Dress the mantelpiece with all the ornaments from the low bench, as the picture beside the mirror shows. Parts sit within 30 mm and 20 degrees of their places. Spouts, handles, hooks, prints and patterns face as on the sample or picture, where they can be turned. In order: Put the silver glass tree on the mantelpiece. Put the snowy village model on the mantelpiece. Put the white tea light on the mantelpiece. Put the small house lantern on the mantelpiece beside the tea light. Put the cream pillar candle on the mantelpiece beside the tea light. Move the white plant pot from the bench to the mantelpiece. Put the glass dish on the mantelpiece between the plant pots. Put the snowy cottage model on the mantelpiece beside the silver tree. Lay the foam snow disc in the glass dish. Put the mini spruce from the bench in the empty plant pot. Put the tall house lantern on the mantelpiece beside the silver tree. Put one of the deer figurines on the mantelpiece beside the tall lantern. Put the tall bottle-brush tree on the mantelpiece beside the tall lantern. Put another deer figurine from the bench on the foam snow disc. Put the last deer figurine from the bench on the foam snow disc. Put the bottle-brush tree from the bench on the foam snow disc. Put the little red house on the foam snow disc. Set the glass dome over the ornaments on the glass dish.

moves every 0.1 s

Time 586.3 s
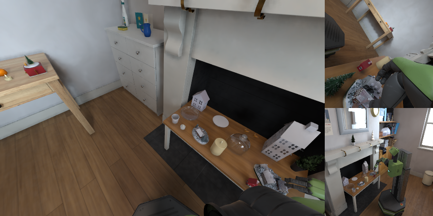C545 R651656281490591541411474537046t515516624i524577626m506577625r490540566e621580243 E486545

hold
hold
hold
R499511502500501497500
R498521505500502494500
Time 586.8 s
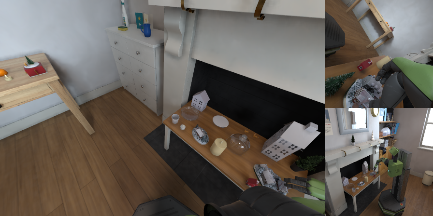C545 R651657281492591541411475538046t515516624i524577626m506577625r490540566e621580243 E486545

R498525506500503493500
R500525506500504492500
R500520505500504493500
R500514504500503495500
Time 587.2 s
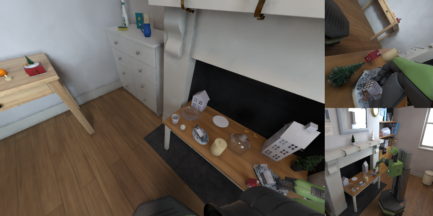C545 R651668284504591541411485542046t515516624i524576625m506577625r490540566e620581241 E486545

R500511503500502496500
R500510503500502497500
Rt500505500i501500500m500496500
Ri501500500m500495500
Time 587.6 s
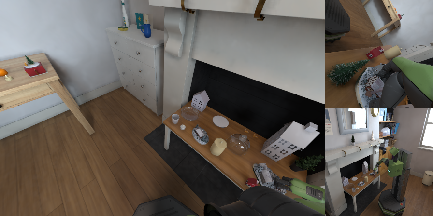C545 R651670285508591542411487545044t515517624i523576626m506577625r490540566e621582241 E486545

R500507502t500505500m500501500
Rt500504500m500501500
Rt500504500
hold
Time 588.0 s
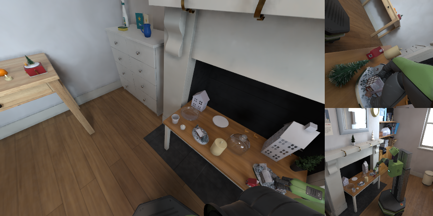C545 R651670285507591542411487544038t515523624i522575626m506577625r490540566e620582241 E486545

Rt500503500
Rt500503500
Rt500503500
Rt500503500
Rt500503500
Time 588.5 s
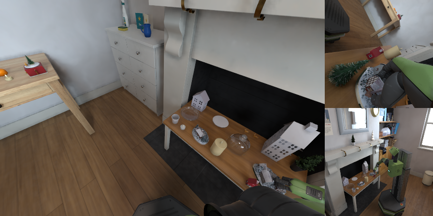C545 R651670285507591542411487544033t515528624i522575626m506577625r490540566e620582240 E486545

hold
Rt500503500
hold
Rt500504498i501497499m500497499
Rt501517494i500489498m500490497r500500498
Rt503529488i500483496m499483495r500500497
Rt504532486i499482496m499483495
Rr500500497
Rr500500497
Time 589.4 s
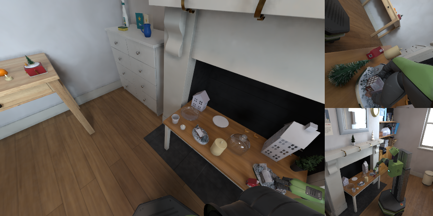C545 R651670285507591542411487544028t515531623i522574625m506575624r490541562e620582240 E486545

hold
Rr500500497
hold
hold
R502504501499500498500t503531486r500501498
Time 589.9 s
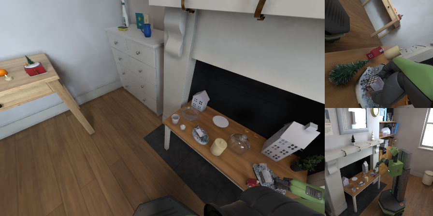C545 R651670285507591542411487544028t515531623i522575625m505575624r490541558e620582240 E486545

R502503501
hold
Rr500501499
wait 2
R503495502500497499500
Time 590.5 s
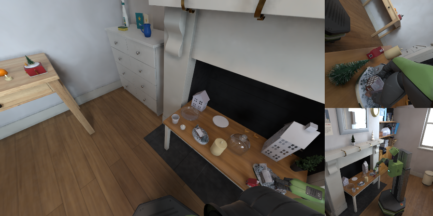C545 R651670285507591542411487544028t516531623i522575625m505575624r490542556e620582240 E486545

R504488502500494499500
R504484502499493499500i499480495m500485496r500501499
R503484501499494500500
R502488500500497500500
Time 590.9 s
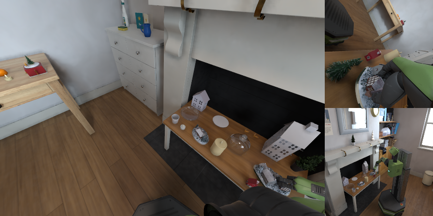C545 R652665285504591541407488536028t515532623i524575626m506573625r490543556e621578243 E486545

R501494500
hold
hold
hold
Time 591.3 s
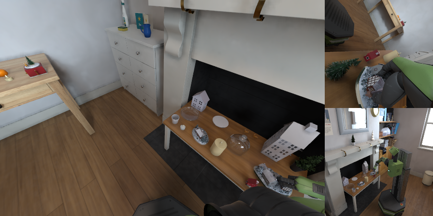C545 R652664285505591541407489535027t514532623i524575626m506573625r490543555e621578243 E486545

hold
R499497500
R499491500e500495501
R499483500501500501500e500487500
R499476499e500480501
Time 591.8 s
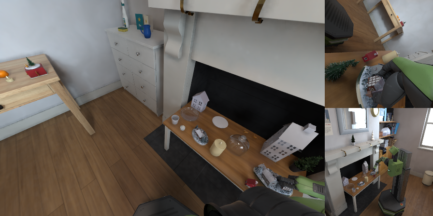C545 R652664285504591542407488535027t514532623i524575626m506573625r490543555e621578243 E486545

R499471499t506530487i497479494m500486495e500477501
R499469499e501476502
R498472499e500477501
R498475499e500478500
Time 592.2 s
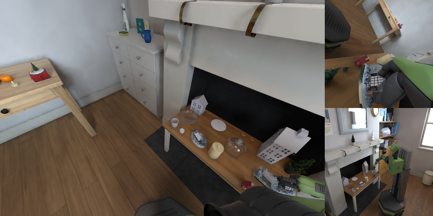C545 R653662285503591542407487534026t513532623i525575626m506572625r490543555e621578244 E486545

R498476499t508530487m500489496e500478500
R498474499e500478501
R498476499e500478500
R498481499e500479499
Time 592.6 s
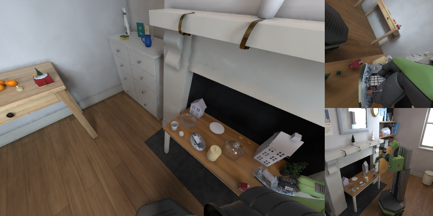C545 R653663285503591542407487535026t515532623i524576626m506572625r490543555e621578244 E486545

R498489499
hold
R500499500i496477494
hold
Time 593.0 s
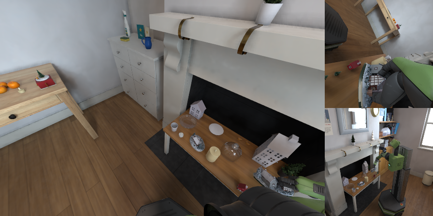C545 R652664285504591542407488535026t515532623i524576626m506571625r490543555e621578243 E486545

hold
hold
B502500495
B507500485
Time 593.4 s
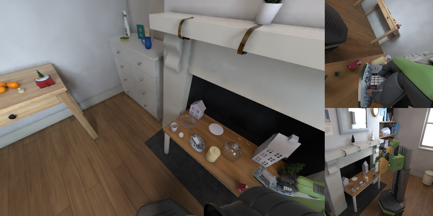C545 R652664285504591542407488535026t516532623i523576626m506571624r490543555e621578243 E486545

B512500470
R499497499 B518499456
R500498498 B523499445
R500498498 B527498437
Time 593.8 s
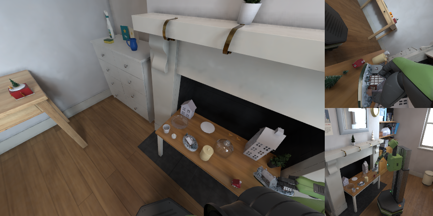C545 R652664285504591542407488535026t516532623i523576626m506571624r490543555e621578243 E486545

B529498431
B530498428
B531498428
B530498429
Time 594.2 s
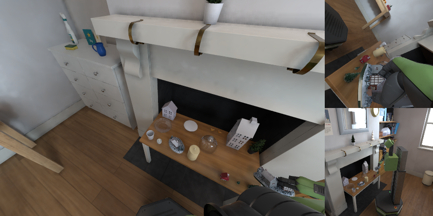C545 R652664285504591542407488535026t516532623i523576626m506571624r490543555e621578243 E486545

B528498434
B524498442
B520499452
B516499464
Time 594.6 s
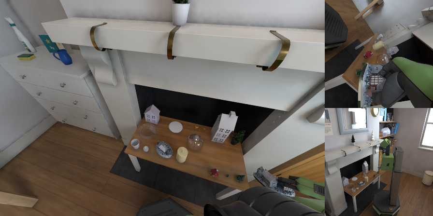C545 R652664285504591542407488535026t516532623i523576626m506571624r490543555e621578243 E486545

B510499477
R499497501 B504500489
R499497501 B501500497
Rt504529487i497477493m501490497 B500500497
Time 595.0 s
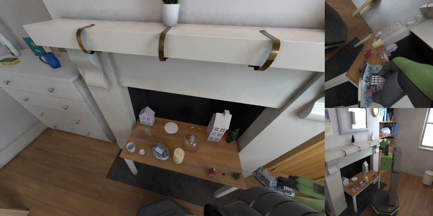C545 R652664285504591542407488535026t516532623i523576626m506571624r490543555e621578243 E486545

hold
hold
hold
hold
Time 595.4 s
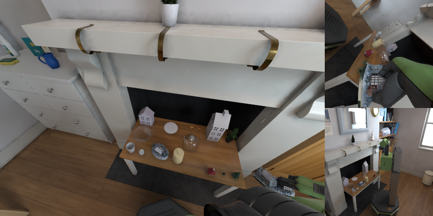C545 R652664285504591542407488535026t516532623i523576626m507571625r490543555e621578243 E486545

R498497504
R496496508501499501500
R494495512501498501500
R493495515500497501500
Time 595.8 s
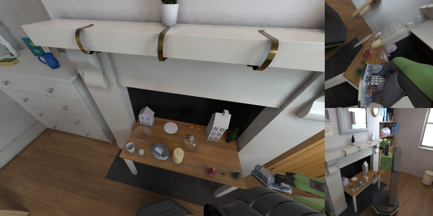C545 R651663290503591542406487533026t516532623i523576626m507571625r490543555e621577245 E486545

R490495521500497500500
R487495527500497500500
R483495530501497501500
R480497531501497501500
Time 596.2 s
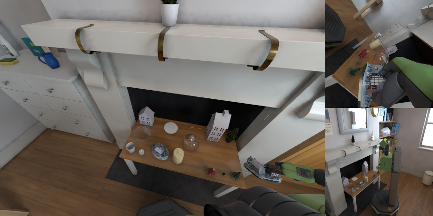C545 R645662301501591542405487529026t516532623i523576626m507571625r490543555e622574250 E486545

R478499530
R476501528
R474503525
R472504524
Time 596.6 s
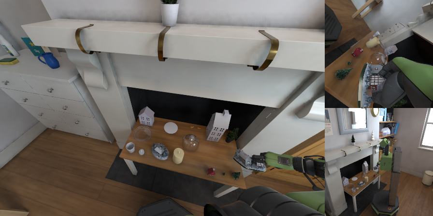C545 R634664314500591542405488528026t516532623i523576626m507571625r490543555e623571254 E486545

R471506521501502501500
R470508519500504501500
R468511516500507501500
R467512513501508501500
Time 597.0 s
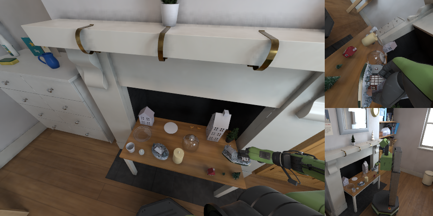C545 R620669322504591541407488535026t516532623i523576626m507571625r490543555e622572255 E486545

R467512511501510501500
R469512510501513501500
R473510510500514501500
R479507510500513501500
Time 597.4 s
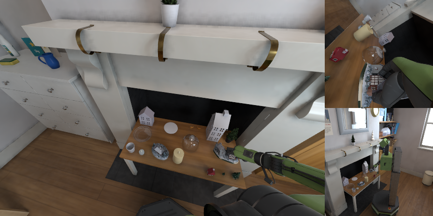C545 R608675326512591540416488552026t516532623i523576626m507571625r490543555e622577251 E486545

R486505510500513501500
R492504510501514501500
R496504509501514501500
R497505508501514500500
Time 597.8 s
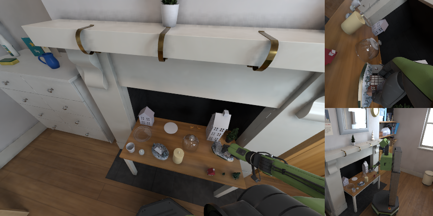C545 R606677330520591536429488569026t516532623i523576626m507571625r490543555e620582248 E486545

R496506506501514500500
R494507505502513500500
R490507505502512501500
R488508504501511501500t503529488i497476493m500491497
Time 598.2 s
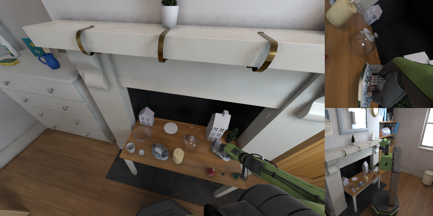C545 R603681331527591532444487582026t516532623i523576626m507571625r490543555e616591243 E486545

R488506503501509500500
R491504503500506500500
R492502502501504501500
R493501502501503501500
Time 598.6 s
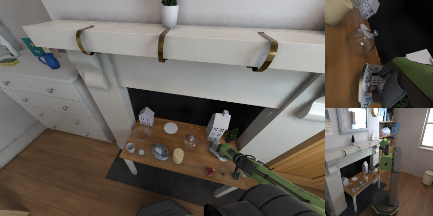C545 R599683331529591529451488587027t515532623i523576626m506571625r490543555e613597240 E486545

R496500502
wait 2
R499499502501500500500
hold
R498501500
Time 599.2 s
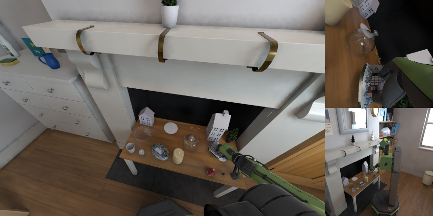C545 R599683332530591529452488587027t515532623i523576626m506571625r490543555e612598240 E486545

R497504498
R495507497501501500500
R494510496
R493512494500501500500
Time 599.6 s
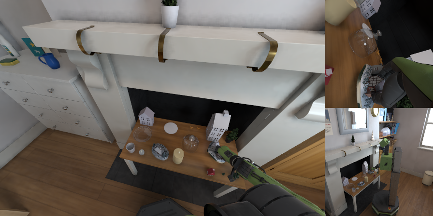C545 R597687330530591530453487587027t515531624i522575625m506572624r490543555e609602238 E486545

R493514491
R493515491t505531487i498479494
R493516492
R494513493500501500500
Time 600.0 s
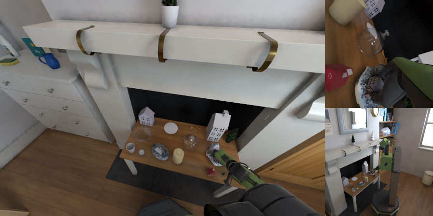C545 R594694327530591530453487587028t516530624i522574625m507572624r490543555e603609235 E486545

R497510495
R498507496
R498505497499501501500
R498504497
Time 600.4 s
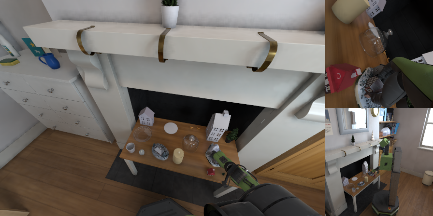C545 R593697327530591530454487588028t516530624i521574625m506572624r490543555e600612234 E486545

hold
hold
hold
Rt503532486i500480494
Rt501517495i500490498m500495500
